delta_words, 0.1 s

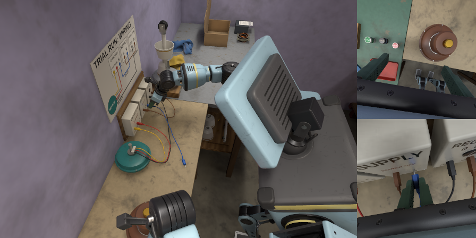R -163 839 914, -47 88 11, 20 -1 98, 13. L -70 624 176, -24 97 5, 23 1 97, 110. Base. Camera 922, -1 72 69, 100 2 0

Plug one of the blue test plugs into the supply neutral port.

R left 6 down 1 away 1 tipaway 0 close 13 L right 0 B500500500
